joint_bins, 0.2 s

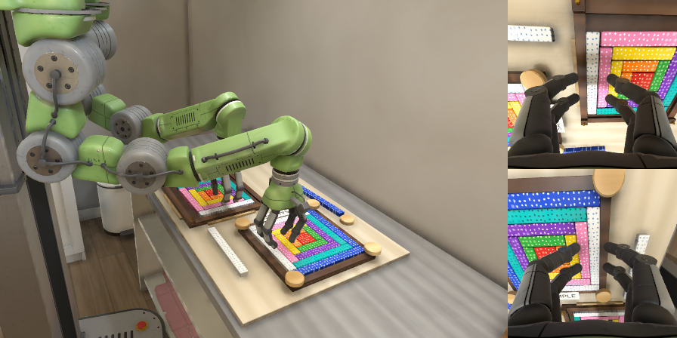R joints 10 -17 84 42 127 139 -76, 495 -269 79, 0 0 -100, -98 -21 0, 33, tips 18 -25 146, 18 24 146, -18 24 146, -18 -25 146. L joints -36 -15 74 53 117 150 76, 417 -38 77, -1 3 -100, -21 98 3, 40, tips 18 28 146, 18 -28 146, -18 -29 147, -18 30 146. Torso joints 678. Base. Camera 197 -941 594, 29 86 -42, 95 -29 5

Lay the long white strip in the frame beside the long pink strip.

128 128 128 128 128 128 128 66 128 128 128 128 128 128 128 128 128 128 128 128 129 126 130 132 130 129 127 84 128 128 128 128 128 128 128 128 128 128 128 128 128 128 128 128
